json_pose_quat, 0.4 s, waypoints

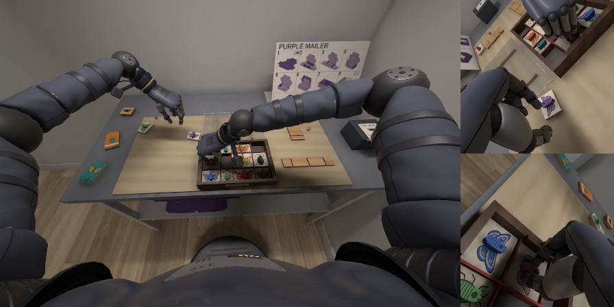R 443 47 44, 15 0 -99, 3 100 0, 1, tips 16 36 124, 16 58 125, 7 45 63, -10 43 56, -22 41 51. L 591 183 109, 1 0 -100, 25 97 1, 14, tips 15 -26 124, 15 -68 125, 6 -44 74, -10 -40 66, -22 -39 59. Base. Camera 123 -4 527, 58 -4 -81, -6 -100 0
{"right": {"position": [0.443, 0.047, 0.044], "rotation": [0.077, 0.013, 0.997, 0.000], "gripper": 0.001, "thumb": [0.016, 0.036, 0.124], "index": [0.016, 0.058, 0.125], "middle": [0.007, 0.045, 0.063], "ring": [-0.010, 0.043, 0.056], "little": [-0.022, 0.041, 0.051]}, "left": {"position": [0.591, 0.183, 0.109], "rotation": [0.003, 0.128, 0.992, 0.002], "gripper": 0.014, "thumb": [0.015, -0.026, 0.124], "index": [0.015, -0.068, 0.125], "middle": [0.006, -0.044, 0.074], "ring": [-0.010, -0.040, 0.066], "little": [-0.022, -0.039, 0.059]}, "base": [0.000, 0.000, 0.000]}

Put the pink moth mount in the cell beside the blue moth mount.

{"right": {"position": [0.445, 0.046, 0.049], "gripper": 0.006, "thumb": [0.015, 0.032, 0.124], "index": [0.016, 0.062, 0.125], "ring": [-0.010, 0.043, 0.055], "little": [-0.021, 0.041, 0.051]}, "left": {"position": [0.591, 0.144, 0.075], "rotation": [-0.002, 0.128, 0.992, -0.002], "thumb": [0.015, -0.027, 0.124], "index": [0.015, -0.068, 0.126]}}
